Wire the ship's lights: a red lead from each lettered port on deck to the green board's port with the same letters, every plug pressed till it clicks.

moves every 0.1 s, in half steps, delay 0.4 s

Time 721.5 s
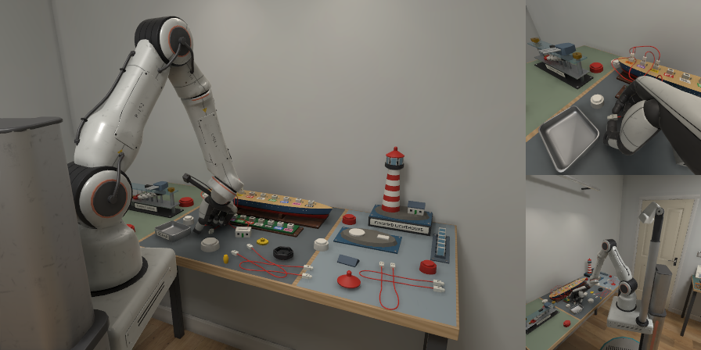C517 R442633538451587510520500598006t525547655i525586657m509562605r486557594l470556585e446486463

R502502498t500502499
R500502498
Rt500501499
hold
hold
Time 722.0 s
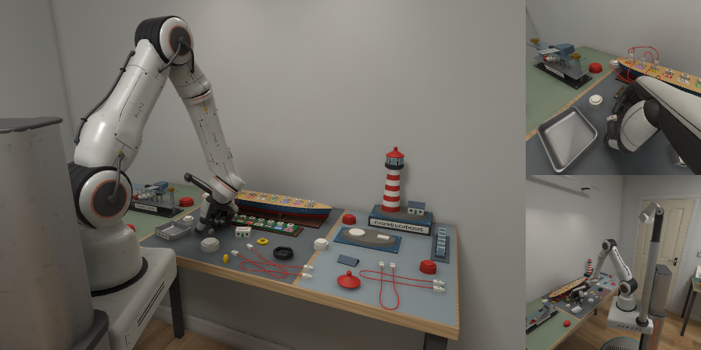C517 R443633538451587510520500598007t524546655i525586657m509561605r486557594l470556585e446486463

hold
R500496498
R502494498
R504494498
R506498498
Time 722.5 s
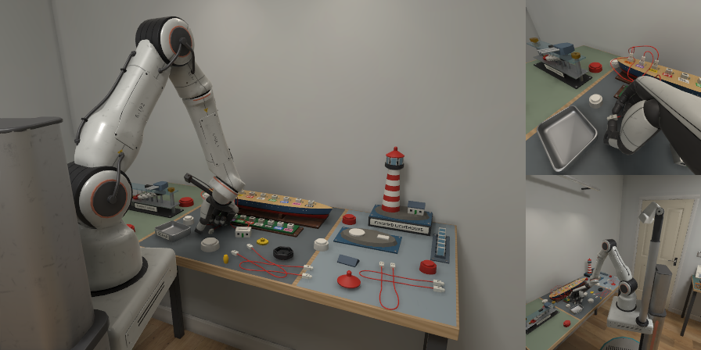C517 R443633538451587510520500598005t524548654i525586657m509561605r486557594l470556585e446486463

R504502498
R500504498
hold
hold
hold
